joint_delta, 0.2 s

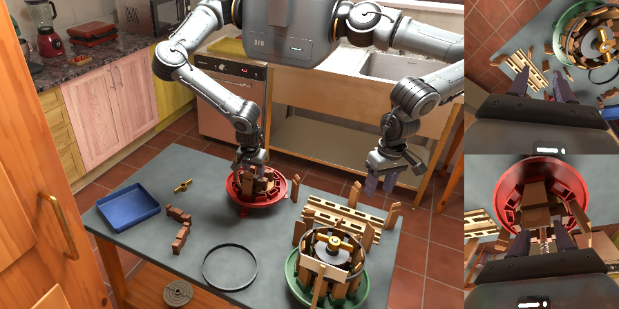R joints 76 3 -120 99 -60 0 3, 248 5 949, -31 -1 -95, 3 -100 0, 48. L joints 45 84 -56 123 -83 -9 -8, 330 420 1101, 0 0 -100, 71 -71 0, 48. Torso joints 773. Base. Camera 1162 419 1731, -71 -40 -58, -49 87 0

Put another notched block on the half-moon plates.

R534520534554473512540500
